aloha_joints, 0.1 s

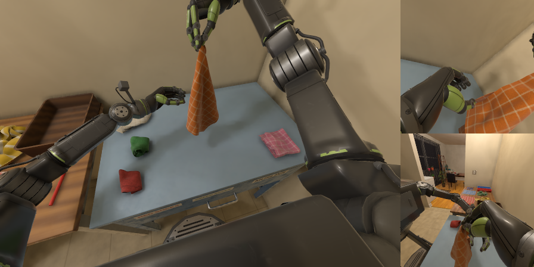R joints 96 20 -51 37 129 -115 -28, 494 -127 1229, -58 28 -77, 12 96 26, 0, tips 15 47 123, 22 52 126, 3 47 125, -13 47 122, -28 49 109. L joints 61 31 -70 88 118 -17 32, 546 -66 1031, -22 -97 -14, -98 22 1, 33, tips 15 -23 124, 21 -71 125, 4 -71 125, -12 -71 121, -28 -74 109. Torso joints 412. Base. Head -15 52. Camera 97 -20 1374, 59 -16 -79, -26 -97 0
[1.061, 0.542, -1.215, 1.541, 2.063, -0.293, 0.558, 0.35, 0.015, -0.023, 0.124, 0.021, -0.071, 0.125, 0.004, -0.071, 0.125, -0.012, -0.071, 0.121, -0.028, -0.074, 0.109, 1.679, 0.347, -0.884, 0.644, 2.249, -2.005, -0.495, 0.00, 0.015, 0.047, 0.123, 0.022, 0.052, 0.126, 0.003, 0.047, 0.125, -0.013, 0.047, 0.122, -0.028, 0.049, 0.109, 0.412, 0.000, 0.000, 0.000, -0.263, 0.909]

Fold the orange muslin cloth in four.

[1.063, 0.542, -1.218, 1.542, 2.061, -0.290, 0.562, 0.35, 0.015, -0.022, 0.124, 0.021, -0.072, 0.126, 0.004, -0.071, 0.125, -0.012, -0.071, 0.121, -0.027, -0.074, 0.109, 1.680, 0.347, -0.884, 0.642, 2.249, -2.007, -0.496, 0.00, 0.021, 0.086, 0.098, 0.018, 0.026, 0.113, 0.006, 0.035, 0.118, -0.013, 0.047, 0.122, -0.028, 0.049, 0.109, 0.412, 0.000, 0.000, 0.000, -0.265, 0.909]
